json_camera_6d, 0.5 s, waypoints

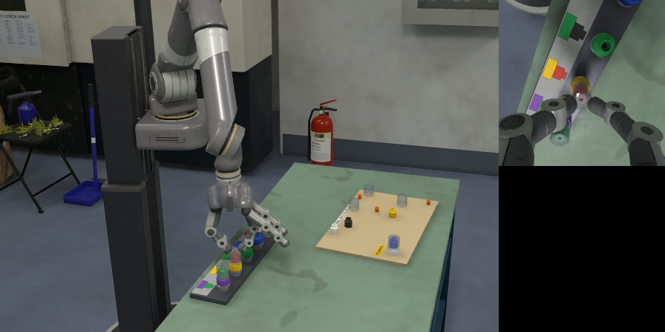R -37 196 1671, 7 93 36, 100 -7 -1, 12, tips 0 -18 176, 30 124 157, 0 17 178, -30 124 157. Base. Camera 1718, -3 -93 -37
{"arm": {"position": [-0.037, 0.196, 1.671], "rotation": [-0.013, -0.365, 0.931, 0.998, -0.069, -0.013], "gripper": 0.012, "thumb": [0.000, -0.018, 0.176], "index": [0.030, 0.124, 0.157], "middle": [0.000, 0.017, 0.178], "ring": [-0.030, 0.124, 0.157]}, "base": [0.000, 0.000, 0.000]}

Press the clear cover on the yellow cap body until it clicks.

{"arm": {"position": [-0.036, 0.192, 1.671], "rotation": [-0.015, -0.369, 0.929, 0.998, -0.069, -0.012], "gripper": 0.010, "thumb": [0.000, -0.019, 0.175], "index": [0.030, 0.123, 0.158], "middle": [0.000, 0.016, 0.177], "ring": [-0.030, 0.123, 0.158]}, "base": [0.000, 0.000, 0.000]}
